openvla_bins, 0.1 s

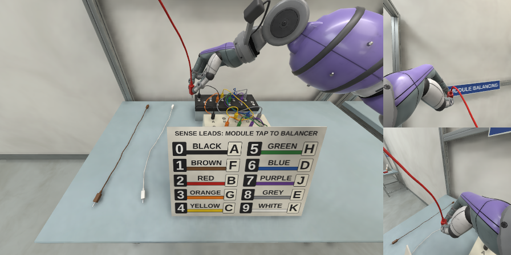R 6 -115 369, -55 76 35, -48 -63 61, 1, tips 15 36 124, 16 58 125, 7 45 63, -10 42 56. L -147 -410 88, 63 14 77, 5 97 -22, 2, tips 16 -34 124, 16 -57 125, 6 -45 62, -10 -43 56. Base. Head 0 46. Camera 511, 0 -70 -72

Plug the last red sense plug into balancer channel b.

138 129 130 128 138 138 0 128 128 128 128 128 128 128 128 128 128 128 128 123 135 132 124 127 127 0 128 128 128 128 128 128 128 128 128 128 128 128 128 128 128 128 128
